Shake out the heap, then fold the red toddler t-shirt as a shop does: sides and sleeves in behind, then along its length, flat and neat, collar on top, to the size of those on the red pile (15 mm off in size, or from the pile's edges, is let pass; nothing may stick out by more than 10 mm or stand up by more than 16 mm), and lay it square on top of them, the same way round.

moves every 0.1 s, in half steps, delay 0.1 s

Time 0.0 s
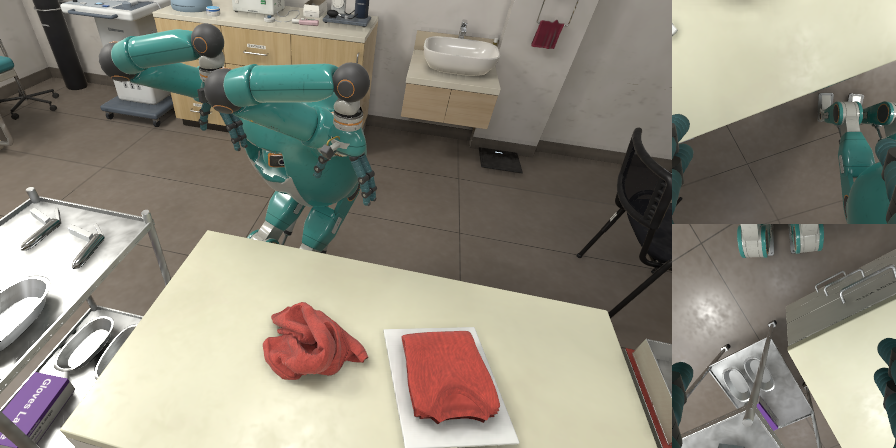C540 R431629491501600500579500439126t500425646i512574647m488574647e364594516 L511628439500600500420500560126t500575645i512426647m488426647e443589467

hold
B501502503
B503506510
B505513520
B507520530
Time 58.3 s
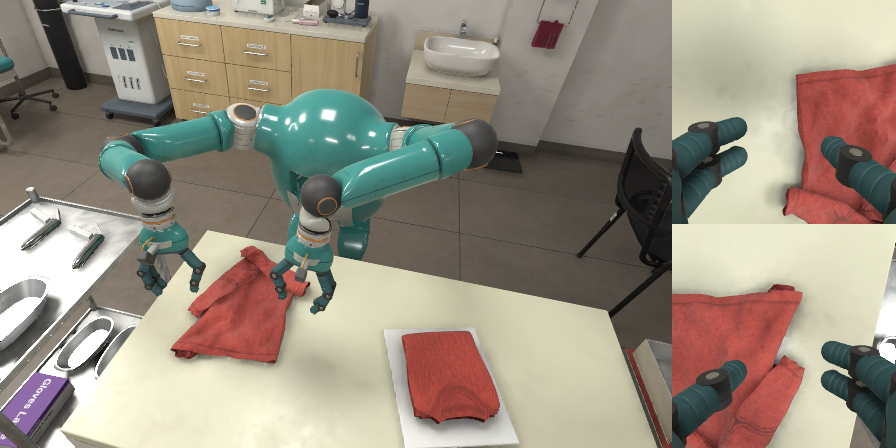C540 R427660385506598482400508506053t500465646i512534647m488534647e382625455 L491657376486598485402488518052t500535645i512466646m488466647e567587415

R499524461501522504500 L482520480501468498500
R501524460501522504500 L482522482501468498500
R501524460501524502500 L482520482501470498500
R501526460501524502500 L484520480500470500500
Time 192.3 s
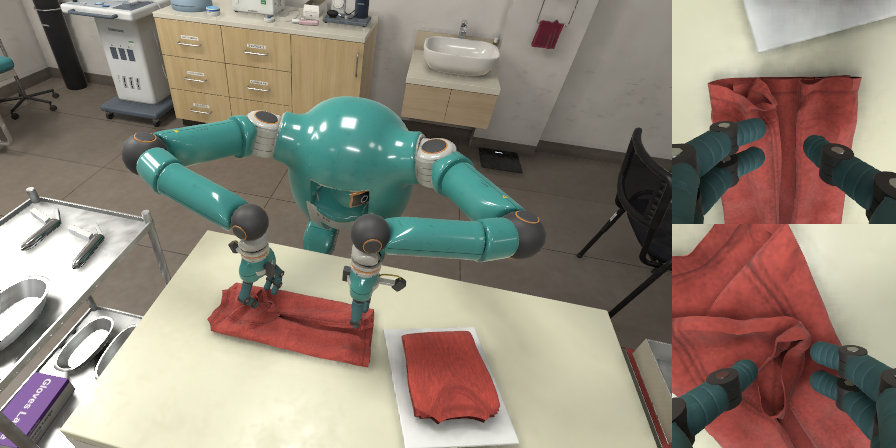C540 R467684401504600508558491581038t500472645i512527647m488527647e403616439 L522677384500600500478500402027t500522646i512479647m488479647e595624395

R509500487518490489500t500499500i500501500m500501500 Le502494501
R511500488516490489500t500497500i500503500m500503500
R510502491516490489500
R508504500512492490500
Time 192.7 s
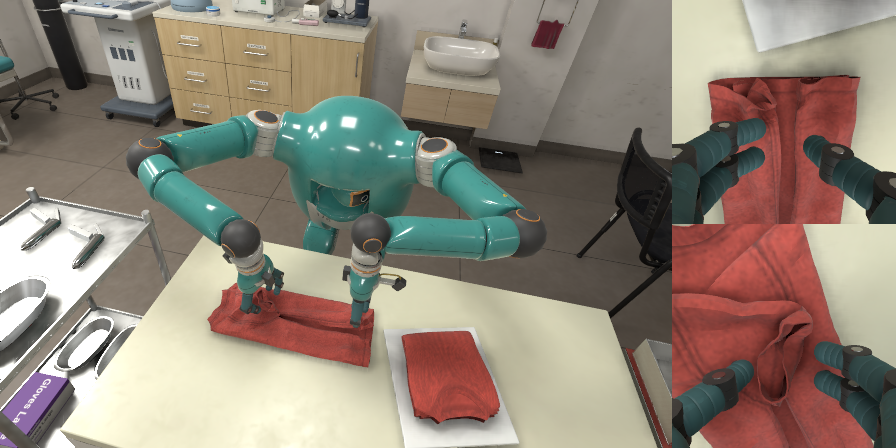C540 R469684399511597521549476584043t500469645i512530647m488529647e407617436 L522677384500600500478500402027t500522646i512479647m488479647e595623395

R509502508505496495500
R509500518502498499500
R512500526
R515502529
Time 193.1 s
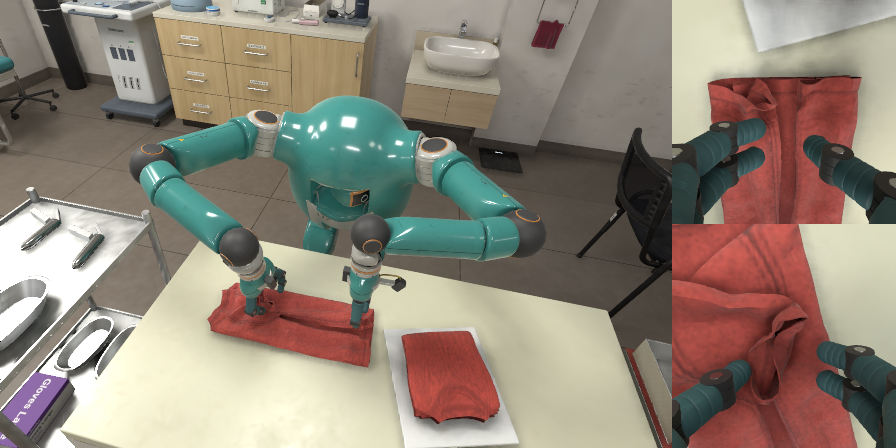C540 R471684401514595528545469584046t500468645i512531647m488531647e407620434 L522677384500600500478500402027t500522646i512479647m488479647e595623395

R514502527
R513502525
R511500524
R511500524
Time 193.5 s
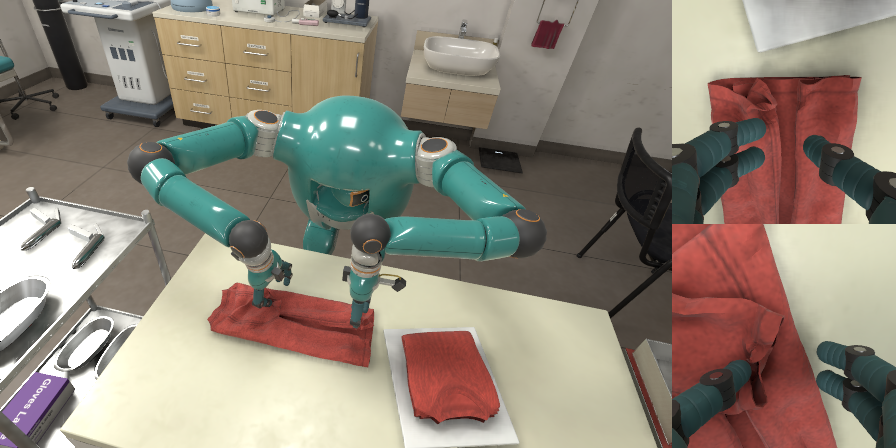C540 R474685407514595527544469584046t500468645i512531647m488531647e406619435 L522677384500600500478500402027t500522646i512479647m488479647e595623395

R511502524
R511502524
R511500524
R513500523
